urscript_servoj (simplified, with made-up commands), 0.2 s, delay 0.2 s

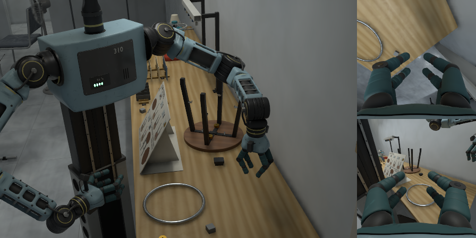R joints 23 59 -78 95 -23 67 135, 233 -97 264, -31 95 0, 95 31 0, 44, tips 19 -30 131, 19 30 131, -19 30 131, -19 -30 131. L joints 45 49 -54 92 -118 90 52, 490 285 261, 0 1 -100, 95 33 0, 26, tips 18 21 131, 19 -21 131, -19 -21 131, -19 21 131. Torso joints 917. Base. Camera 1239 -554 1025, -72 52 -46, 61 79 -5
right: servoj([0.3990, 1.0334, -1.3564, 1.6592, -0.4067, 1.1682, 2.3588])
right: rq_move(154)
right: set_thumb([0.019, -0.030, 0.131])
right: set_index([0.019, 0.030, 0.131])
right: set_middle([-0.019, 0.030, 0.131])
right: set_ring([-0.019, -0.030, 0.131])
left: servoj([0.7812, 0.8635, -0.9414, 1.5982, -2.0559, 1.5630, 0.9106])
left: rq_move(196)
left: set_thumb([0.018, 0.021, 0.131])
left: set_index([0.019, -0.021, 0.131])
left: set_middle([-0.019, -0.021, 0.131])
left: set_ring([-0.019, 0.021, 0.131])
set_torso([0.917])
set_base([0.000, 0.000, 0.0000])

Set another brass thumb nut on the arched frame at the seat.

right: set_thumb([0.019, -0.030, 0.132])
right: set_middle([-0.019, 0.030, 0.132])
right: set_ring([-0.019, -0.030, 0.132])
left: servoj([0.6874, 0.7572, -1.0428, 1.6773, -2.1883, 1.4976, 1.0608])
set_base([0.000, 0.000, -0.0001])
